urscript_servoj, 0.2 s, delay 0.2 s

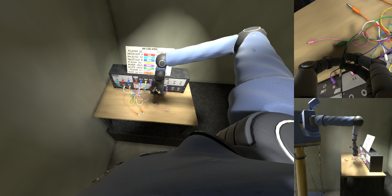R joints 90 52 -112 117 -68 -15 116, 653 -290 132, 10 -1 -100, 80 60 7, 4, tips 0 -14 159, 15 12 159, -15 13 160. Torso joints 903. Head -19 53. Camera 126 -13 852, 57 -20 -80, -32 -95 1
servoj([1.5686, 0.9122, -1.9500, 2.0372, -1.1825, -0.2593, 2.0166])
rq_move(248)
set_thumb([0.000, -0.014, 0.159])
set_index([0.015, 0.012, 0.159])
set_middle([-0.015, 0.013, 0.160])
set_torso([0.903])
set_head([-0.3301, 0.9243])

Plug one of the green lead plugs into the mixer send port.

servoj([1.5872, 0.9977, -1.9357, 1.9683, -1.0236, -0.1466, 1.3067])
rq_move(254)
set_thumb([0.000, 0.006, 0.145])
set_index([0.015, -0.003, 0.151])
set_middle([-0.015, -0.007, 0.149])
set_torso([0.902])
set_head([-0.3282, 0.9233])
